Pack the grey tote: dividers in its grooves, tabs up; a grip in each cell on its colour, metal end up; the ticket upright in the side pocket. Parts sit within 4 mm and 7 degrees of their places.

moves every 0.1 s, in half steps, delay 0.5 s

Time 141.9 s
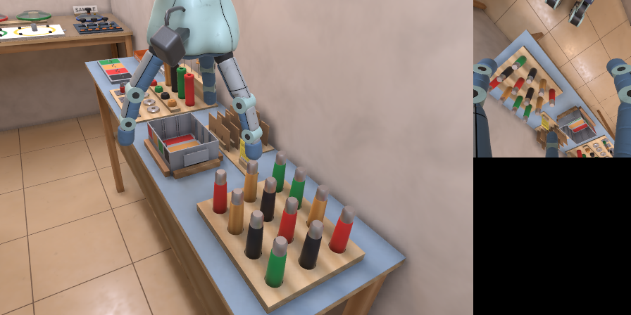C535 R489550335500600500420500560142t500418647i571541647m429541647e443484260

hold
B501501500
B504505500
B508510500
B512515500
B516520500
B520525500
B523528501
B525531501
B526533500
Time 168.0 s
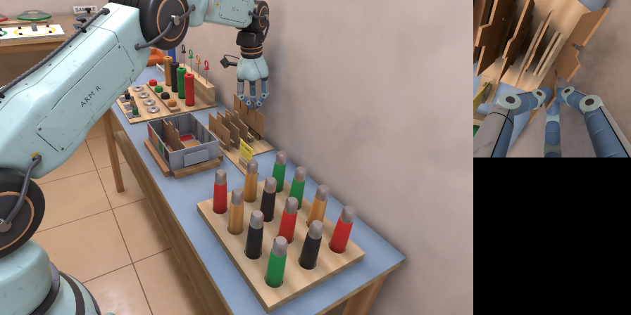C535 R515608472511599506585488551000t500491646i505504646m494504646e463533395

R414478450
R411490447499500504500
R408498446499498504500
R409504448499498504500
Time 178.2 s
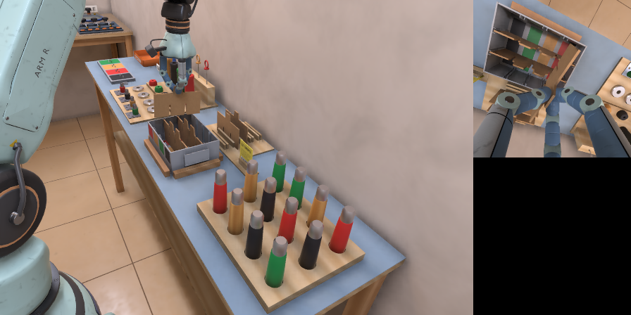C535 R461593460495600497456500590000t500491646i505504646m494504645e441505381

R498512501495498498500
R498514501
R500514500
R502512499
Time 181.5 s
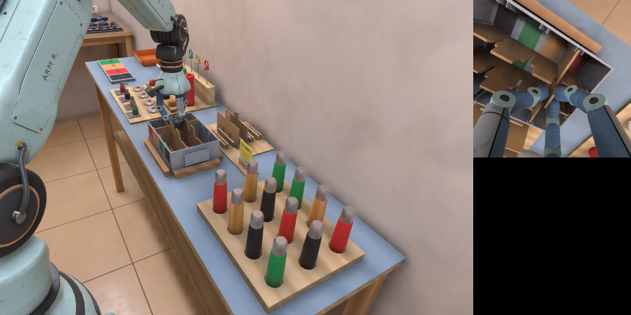C535 R459617459501600497448503585007t500487646i508506646m491506646e441510387

R500498500
R500486500
R503476501500504500500t500497500i503502500m497502500
R511474502500518500500t500497500
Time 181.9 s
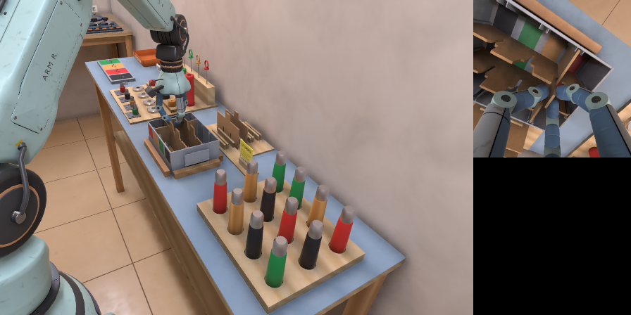C535 R459617459501600497448503585010t500487647i511507647m489507646e441510387

R523480505500530500500
R527484505500534500500
R530488506500536500500m499500500
R532490506500536500500
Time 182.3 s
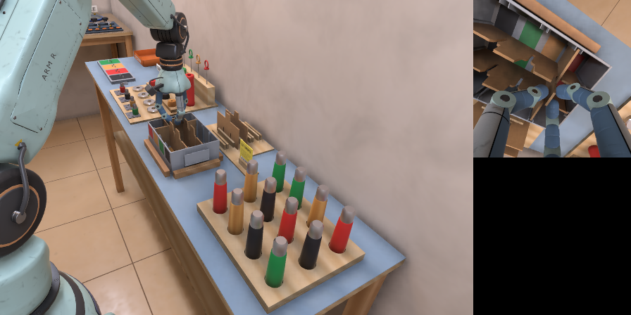C535 R459615459501600498448503586012t500486647i512507646m488507647e441510387

R532492507500536500500
R534492507502536499500
R532492506502536499500
R532492506500536500500
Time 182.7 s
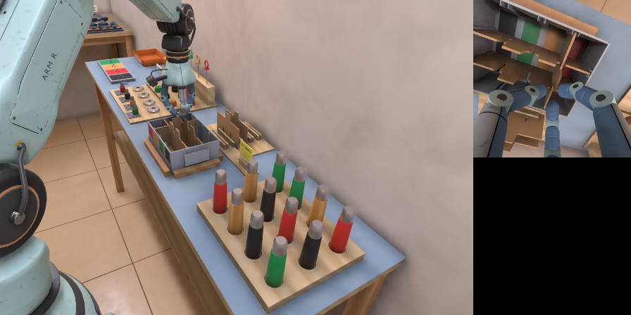C535 R464611460500600498468502595018t500483647i515509646m485509647e442510386

R532494507500536500500
R531494508502534499500
R532494506502534499500
R534494505500536500500
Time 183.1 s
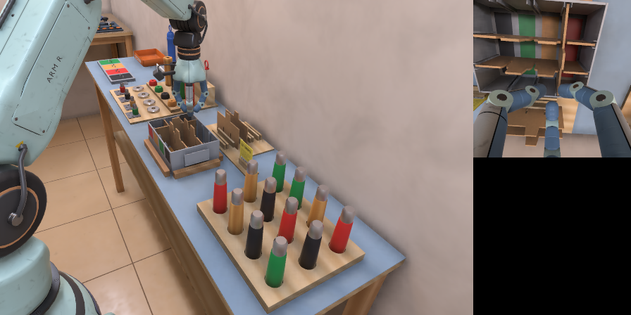C535 R471609462500600498495502600018t500483647i515509646m485509647e445512387

R532494507500536500500
R532494507501536497500
R532496506501536497500
R532496507500536500500
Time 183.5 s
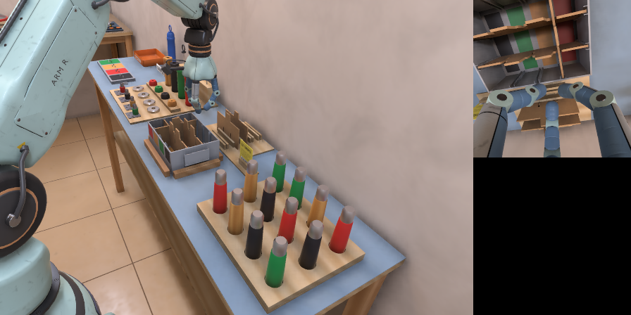C535 R478607463499600499521501598018t500483647i515509646m485509647e448514388

R532496507500536500500
R534500507500536500500
R532502507502534499500
R532504507501536497500
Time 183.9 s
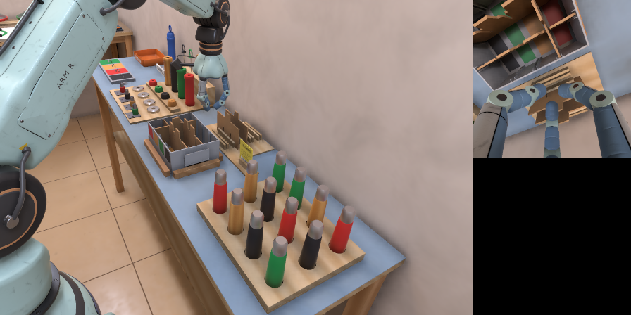C535 R485606465500600499547501588018t500483647i515509646m485509647e451516389

R529508504499534498500
R520514503500528500500
R512518504502522499500
R505512502502512499500
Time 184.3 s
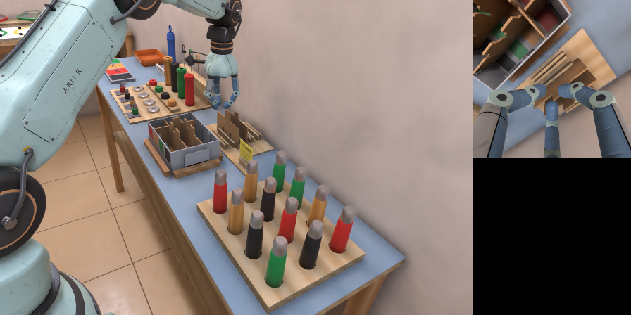C535 R492606467499600499569501572018t500483647i515509646m485509647e454520391

R500504500500504500500
hold
hold
R500516500
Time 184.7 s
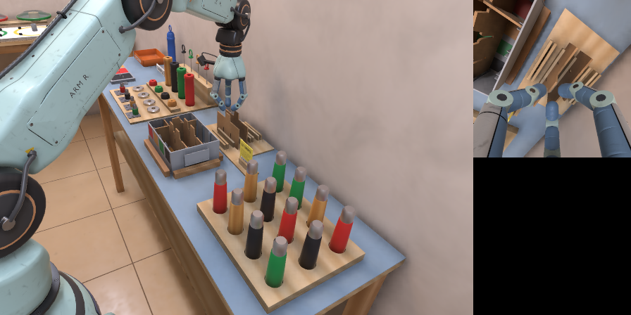C535 R497608468500600500584500554018t500483647i515509646m485509647e457525393

R500530500t500505500i497498500m504498500
R500532500
R500522500t500505500i496498500m504497500
Rt500505500i496498500m505497500
R500502500t500505500i496498500
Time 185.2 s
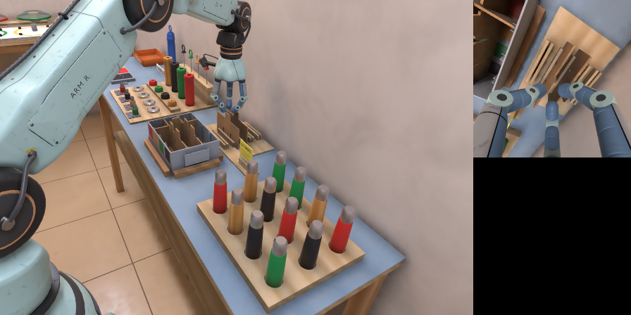C535 R497609468500600500586500551018t500483647i515509646m485509647e458525393

Rt500501500i496497500m501500500
Ri496497500
Rt500499499i495496500
Ri495496499
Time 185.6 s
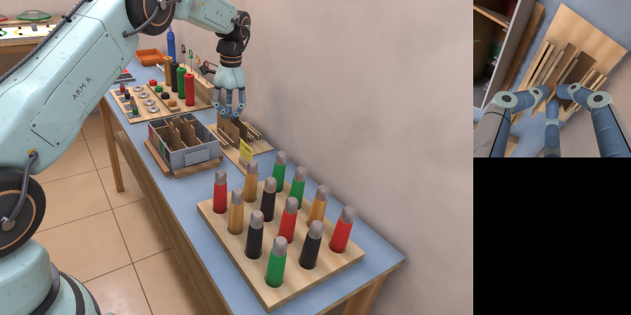C535 R497615468500600500586500551011t500488647i512507646m488507647e458527394

Rt500506497i494496496m506496496
Rt500514494i487491490m515491491
R500498500t500520489i480487483m522487484
R500486500t500520489i479486483m522487484
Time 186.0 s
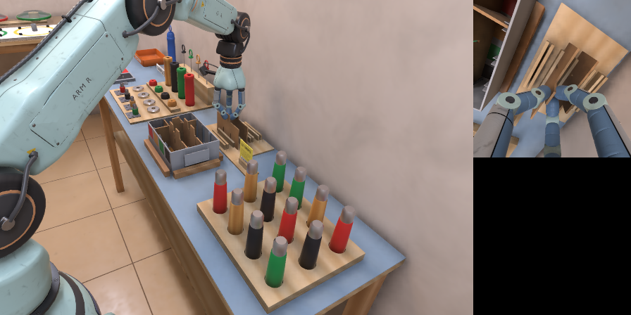C535 R497615468500600500586500551006t500489647i509506647m490506647e458527394

R500470500500498500500
R500462500500488500500
R499460498500476500500
R497460497500468500500
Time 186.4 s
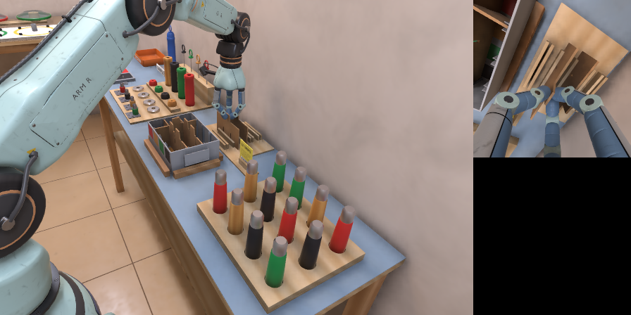C535 R497615468500600500586500551001t500490646i505504646m493505645e458527394

R492458496501464502500
R487462494501464502500
R487464492501464502500
R481466490501464502500
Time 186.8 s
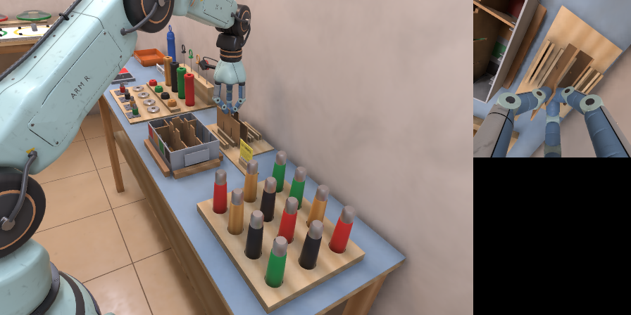C535 R497610468500600500584500554000t500491646i505504646m494505645e458525393

R476472487501464502500
R474474486500464500500
R471478485500462500500
R469482484501464502500
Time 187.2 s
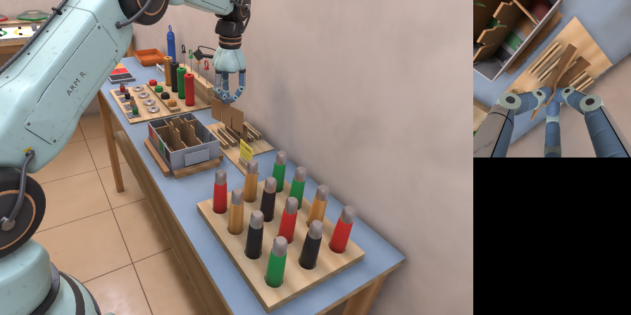C535 R496601467499600501568500574000t500491646i505504646m494505645e456522391

R468486482501464502500
R467490480501464502500
R465492481499464503500
R466494482499464503500
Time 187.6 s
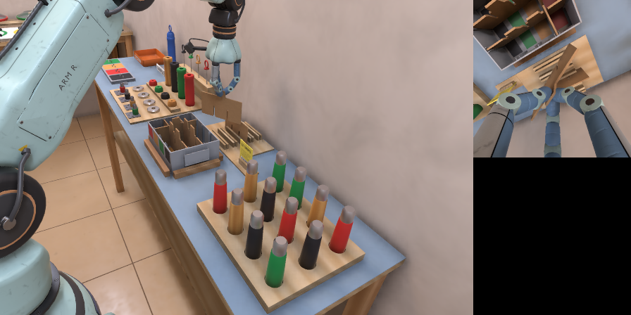C535 R491594464498600501545500589000t500491646i505504646m494505645e453516387

R466496482499464503500
R465498481501464502500
R464498481501464502500t500519488i480487484
R464500481499464503500
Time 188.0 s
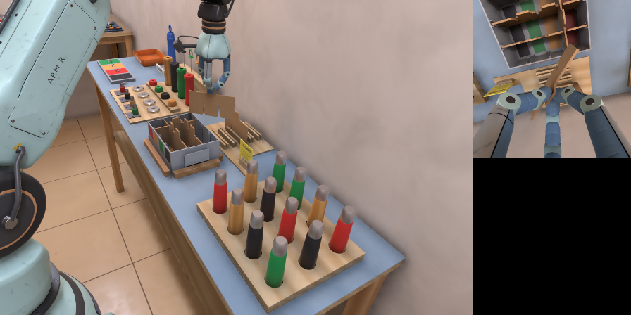C535 R484591460497600501519500598000t500491646i505504646m494505645e450510382

R465502481498462501500
R468506482498464501500
R469510484499466503500
R476518487499470503500
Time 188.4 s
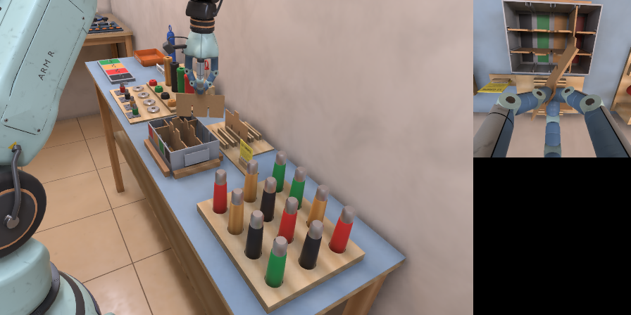C535 R477590456496600500492500600000t500491646i505504646m494505645e446505379

R487520492501476502500
R495514498500488500500
R499506498500496500500
R500500500
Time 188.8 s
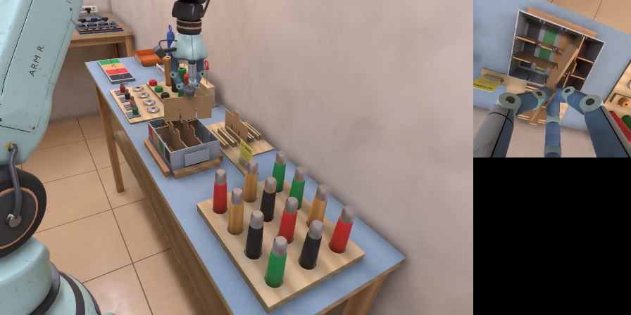C535 R469591452496600498465500594000t500491646i505505646m494505645e443502375

hold
hold
hold
R501506502497502499500
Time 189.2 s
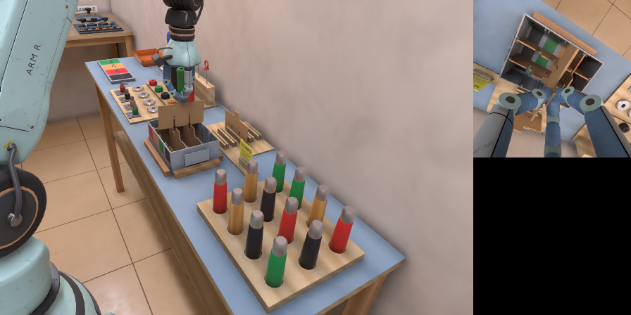C535 R466594450495600497449500586000t500491646i505505646m494505645e442501375

R499510503493502498500
R498514501
R500514500
R503512501
R503510501
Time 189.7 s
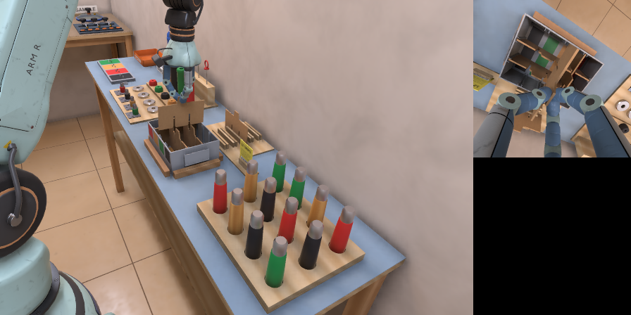C535 R466594450495600497449500586000t500491646i505505646m494505645e442501374

R500514500501500497500i481487485
R497516499
R497510499501500497500
hold
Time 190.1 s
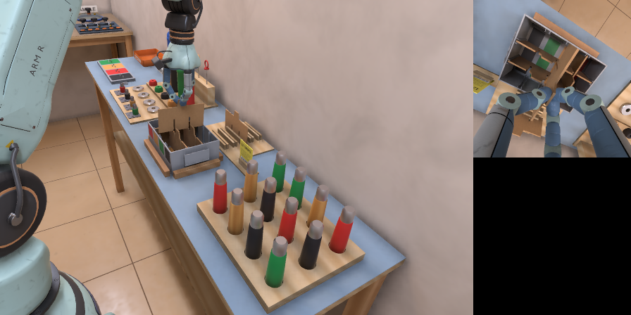C535 R466597450496600494449503586000t500491646i505505646m494505645e442503377

hold
hold
R497514499503500497500
R494528496504500494500
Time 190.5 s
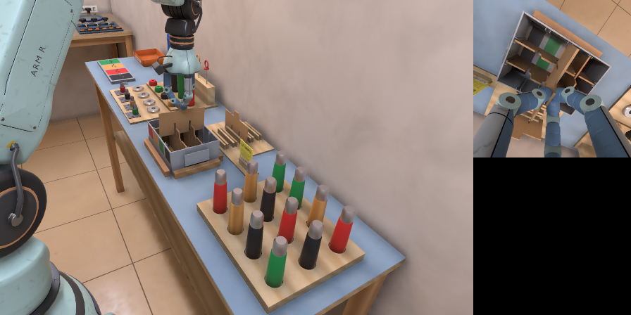C535 R466600450497600494449503586000t500491646i505505646m494505645e442503377

R494534496502500495500
R497536497
R498536501501500497500
R500532500
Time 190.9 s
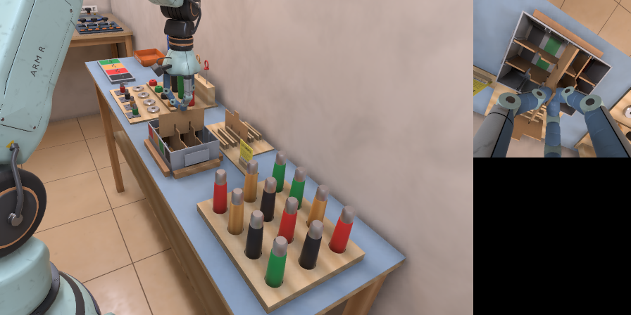C535 R466600450497600495450503586000t500491646i505505646m494505645e442503377

R500524500
R500516500
R500510500
Rt500515492i486490490m516490489
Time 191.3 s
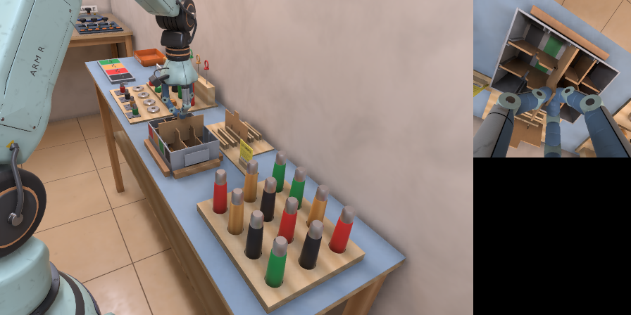C535 R465607449500600497450503586000t500491646i505505646m494505645e442503378

Rt500505498i495496497m506496497
Rt500499500i501500500m499500500
Rt500497500i502501500m497501500
Rt500497499i503501499
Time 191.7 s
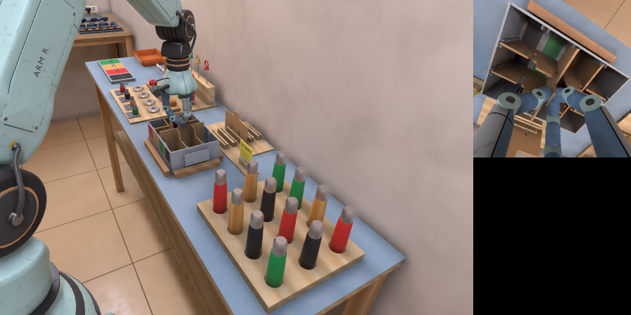C535 R465613449501600497450503586000t500491646i505505646m494505645e442505380

hold
Ri502501500
hold
hold
